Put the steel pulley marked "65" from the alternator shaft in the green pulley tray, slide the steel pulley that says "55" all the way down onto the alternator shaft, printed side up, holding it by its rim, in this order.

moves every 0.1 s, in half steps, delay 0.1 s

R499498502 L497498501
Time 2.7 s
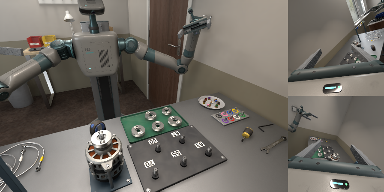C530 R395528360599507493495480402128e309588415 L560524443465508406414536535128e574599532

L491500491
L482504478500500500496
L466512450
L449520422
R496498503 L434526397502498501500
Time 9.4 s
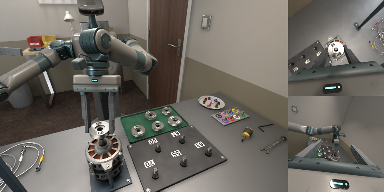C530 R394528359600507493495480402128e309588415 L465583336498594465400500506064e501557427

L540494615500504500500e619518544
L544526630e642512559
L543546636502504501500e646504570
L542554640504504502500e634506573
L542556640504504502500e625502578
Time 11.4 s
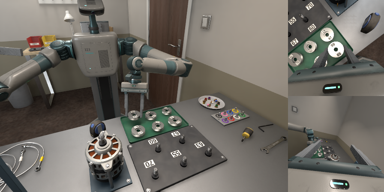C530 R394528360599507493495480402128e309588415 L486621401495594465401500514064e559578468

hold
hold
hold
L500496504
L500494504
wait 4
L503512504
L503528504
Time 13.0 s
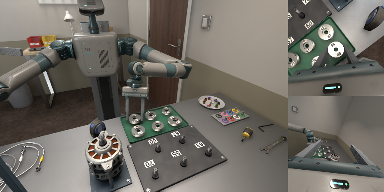C530 R394528360599507493495480402128e309588415 L487628401495594466401500514064e560582470

hold
hold
hold
L499502502500498500517
hold
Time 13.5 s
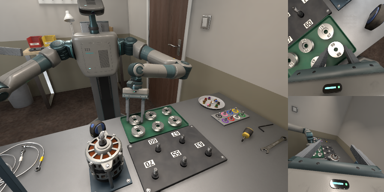C530 R394528360599507493495480402128e309588415 L487629401495594465401500514064e560583470

hold
hold
L501494503
L500480504
L502462510e504474497
L505442513501488503500
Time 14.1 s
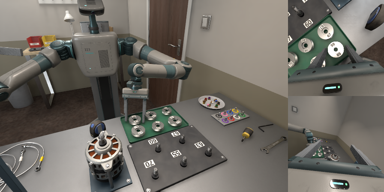C530 R394528360599507493495480402128e309588415 L487629402496594465401500513081e560583470

L511432519502476501497
L523434522504464502500
L533444525505456503500
L547456527505452503500
L559468530505450503500
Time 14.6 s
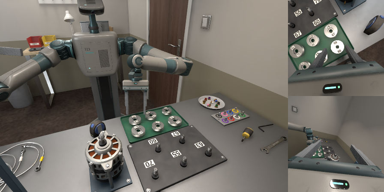C530 R394528360599507493495480402128e309588416 L490618404500594466400499498078e560576469

L570480534505450503500
L578488535505450503497
L585494536505450503500e533472547
L586498537507450503500e534462550
L586498537507450503500
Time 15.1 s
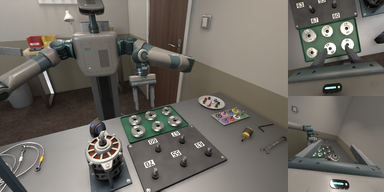C530 R394528360599507493495480402128e309588416 L503614410508595471406498465075e565573475

L586498537507450503500
L586498537505450503500
L586500537506450501497
L582504537506450501500
L575510534506450501500
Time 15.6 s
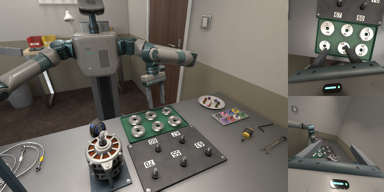C530 R394528360599507493495480402128e309588415 L519614417515597479423498436072e571569485

L560518527505454503500
L544524519504462502500
L527520513502474501500
hold
hold
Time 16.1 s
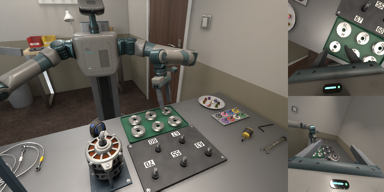C530 R395528360599507493495480402128e309588415 L531618421518597487444499417072e574570492

hold
hold
L502512501
L503526499502500501500
L504542500
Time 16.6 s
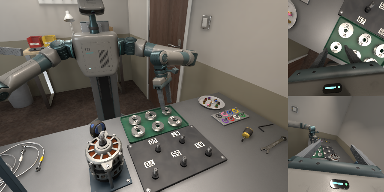C530 R394528360599507493495480402128e309588415 L532619422519597488446500416072e574570492

L505550498
L504548500
L503540499
L502526501
hold
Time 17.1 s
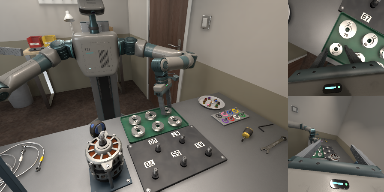C530 R395528360599507493495480402128e309588415 L532628421519598489446500416072e574574493

hold
L499500502498500499460
L499498502498500499460
L499498502500500500460
L501498503500500500490
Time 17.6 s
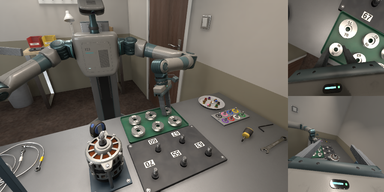C530 R394528360599507493495480402128e309588415 L532629421519597488446500416054e574575494

L501498503500500500490
L502498501500500500490
hold
hold
L499498502
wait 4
L499480502e499486493
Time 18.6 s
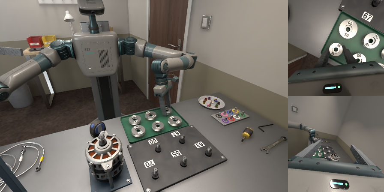C530 R395528360599507493495480402128e309588415 L533629421519598488446500416054e574575494

L498458499500502500500
L493424492500508500500
L483400481500518500500e492446465
L465388457500524500500e483432443
L447392435498530499500e471416422
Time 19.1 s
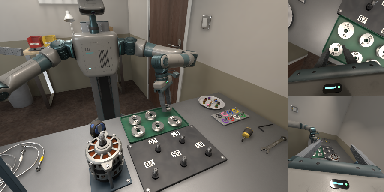C530 R395528360599507493495480402128e309588415 L532621420518598488444500417054e574570492

L431406413498530499500e456424401
L421420400498530499500e446422396
L416430393498530499500e435432391
L415434390498528499500e428440392
L413438390498528499500
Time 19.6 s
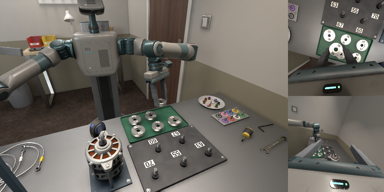C530 R395528360599507493495480402128e309588416 L520604404515598485429500430054e566555475

L413438390498528499500
L413440390498530499500
L413440390498530499500
L413440390497528501500
L413440390497528501500
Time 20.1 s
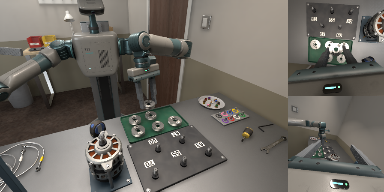C530 R394528360599507493495480402128e309588415 L503593383513598482417501445054e550547456

L413440390497528501500
L413442390497528501500
L411444389496530498500
L412448387496530498500
L410458386496530498500
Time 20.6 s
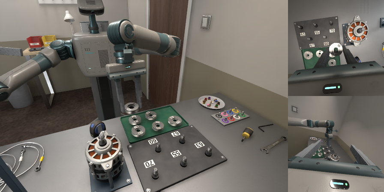C530 R394528360599507493495480402128e308588415 L486582361508598481408500461054e529540440

L410470386497528501500
L416490393496528500500
L427510407496526500500
L450526434496522498500
L472534462496516498500
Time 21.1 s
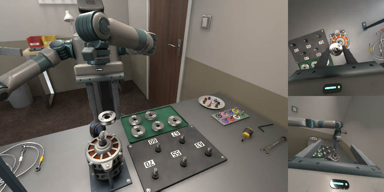C530 R394528359599507493495480402128e308588415 L469577340504598479402500480054e499534429

L490528484498510499500
hold
L502506501
hold
hold
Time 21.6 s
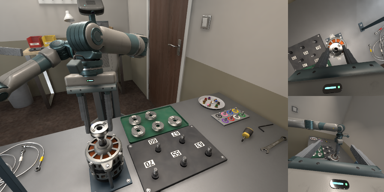C530 R394528360599507493495480402128e309588415 L465582334503598478401500487054e491536427

hold
hold
hold
L504498506
L505498509
hold
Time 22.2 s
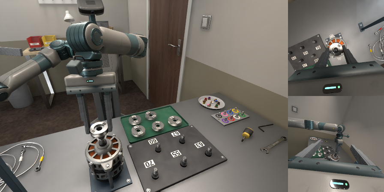C530 R394528360599507493495480402128e308588415 L465582334503598478401500487054e491537427

hold
hold
hold
L500508504
L500518504
L500530504
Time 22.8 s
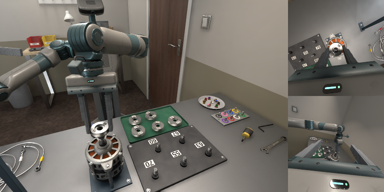C530 R394528360600507493495480402128e309588415 L465583335503598478401500487054e492537427

L500534504
L500534504
L500536504
L501534503
L503532504
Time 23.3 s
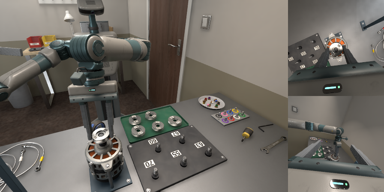C530 R394528360600507493495480402128e309588415 L465590335503598478401500487054e495541427

L503522504
hold
hold
hold
L501506503500500500534
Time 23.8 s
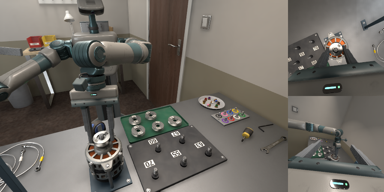C530 R394528360599507493495480402128e308588415 L465593335503597478401500487054e496543427

hold
L501502503
hold
L502492505
L501476507
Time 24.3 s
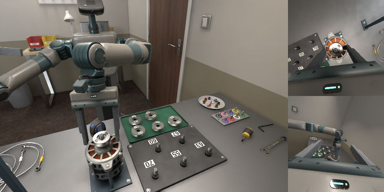C530 R394528360600507493495480402128e309588415 L465594334503598478401500487088e496544427

L502454510498500499500
L500418518494500499500
L498388528487500498500
L497368539479500499500
L496366545472500498500
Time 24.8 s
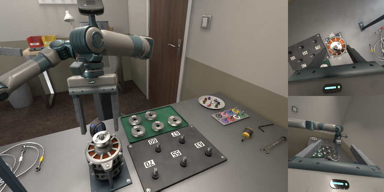C530 R394528359600507493495480402128e309588415 L465584336503597476401500487088e498539428

L497386543472500498500
L497414534479500499500
L499448521487500498500
hold
hold
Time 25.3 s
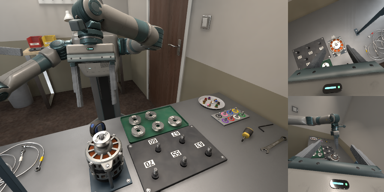C530 R394528360600507493495480402128e309588415 L464563343505591460401500487088e510529434

hold
L502496505
hold
hold
hold
hold
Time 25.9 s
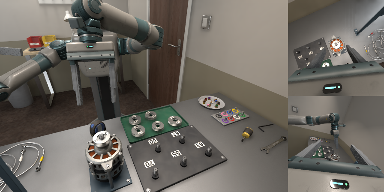C530 R394528360600507493495480402128e309588415 L464563343505591460401500487088e510529434

hold
hold
hold
hold
hold
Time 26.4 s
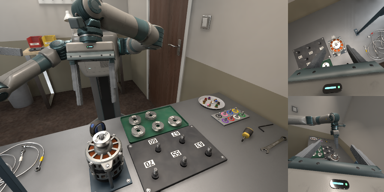C530 R394528360600507493495480402128e309588415 L464563343505591460401500487088e510529434

done
